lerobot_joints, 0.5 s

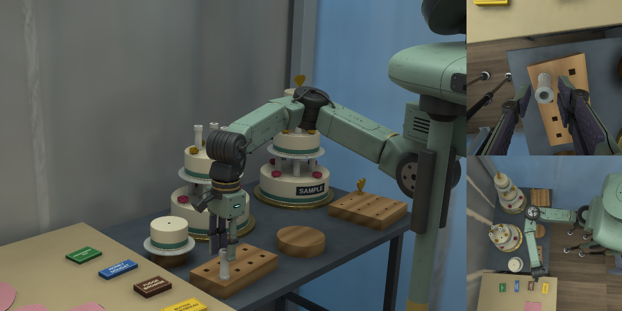R joints -8 105 -90 110 -76 84 22, 430 417 109, -1 0 -100, 100 9 -1, 38. Torso joints 611. Base. Camera -648 1083 727, 81 -51 -30, -53 -85 2
{"j1.pos": -7.8, "j2.pos": 104.5, "j3.pos": -90.3, "j4.pos": 110.3, "j5.pos": -76.2, "j6.pos": 84.4, "j7.pos": 22.5, "grip.pos": 32, "t1.pos": 611.2, "forward.pos": 0.0, "left.pos": 0.0, "turn_left.pos": 0.0}

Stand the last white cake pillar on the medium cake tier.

{"j1.pos": -7.8, "j2.pos": 103.9, "j3.pos": -91.3, "j4.pos": 110.6, "j5.pos": -77.1, "j6.pos": 83.7, "j7.pos": 22.6, "grip.pos": 32, "t1.pos": 611.3, "forward.pos": 0.0, "left.pos": 0.0, "turn_left.pos": 0.0}
